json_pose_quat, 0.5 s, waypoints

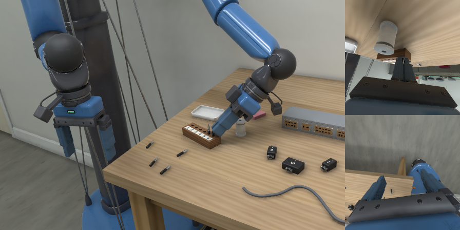R 405 -333 110, 4 -1 -100, -88 -47 -3, 94. L 491 -9 44, -47 -53 -71, 73 -68 3, 6. Camera 1086 -644 539, -69 57 -45, 67 73 -12
{"right": {"position": [0.405, -0.333, 0.110], "rotation": [0.005, -0.856, 0.516, -0.020], "gripper": 0.094}, "left": {"position": [0.491, -0.009, 0.044], "rotation": [0.167, 0.849, 0.363, -0.345], "gripper": 0.006}}

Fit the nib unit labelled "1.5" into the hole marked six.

{"left": {"position": [0.494, -0.005, 0.051], "rotation": [0.167, 0.849, 0.364, -0.344], "gripper": 0.017}}
